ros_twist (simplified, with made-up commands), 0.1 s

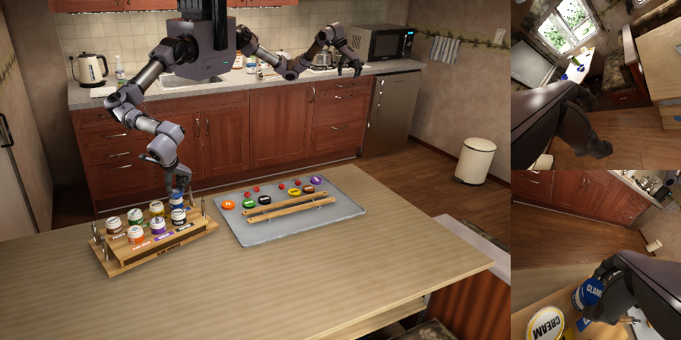R 336 -548 951, 4 -16 -99, -26 95 -17, 46, tips 14 17 124, 23 78 126, 5 77 125, -12 43 56, -28 40 51. L 539 459 1214, 0 0 -100, -100 -1 0, 66, tips 15 -6 125, 24 -88 125, 5 -87 126, -11 -40 66, -27 -38 59. Base. Camera 1246 -1312 1673, -51 71 -48, 81 59 1

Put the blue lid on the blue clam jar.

right_twist: {linear: {x: 0.004, y: -0.015, z: -0.012}, angular: {x: 0.00, y: 0.00, z: 0.00}}
right_gripper: {position: 0.031}
right_thumb: {thumb_x: 0.000, thumb_y: 0.000, thumb_z: 0.000}
right_index: {index_x: 0.000, index_y: 0.000, index_z: 0.000}
right_middle: {middle_x: 0.000, middle_y: 0.000, middle_z: 0.000}
right_ring: {ring_x: 0.000, ring_y: 0.000, ring_z: 0.000}
right_little: {little_x: 0.000, little_y: 0.000, little_z: 0.000}
left_twist: {linear: {x: 0.000, y: 0.000, z: 0.000}, angular: {x: 0.00, y: 0.00, z: 0.00}}
left_gripper: {position: 0.066}
left_thumb: {thumb_x: 0.000, thumb_y: 0.000, thumb_z: 0.000}
left_index: {index_x: 0.000, index_y: 0.000, index_z: 0.000}
left_middle: {middle_x: 0.000, middle_y: 0.000, middle_z: 0.000}
left_ring: {ring_x: 0.000, ring_y: 0.000, ring_z: 0.000}
left_little: {little_x: 0.000, little_y: 0.000, little_z: 0.000}
cmd_vel: {linear: {x: 0.000, y: 0.000}, angular: {z: 0.00}}
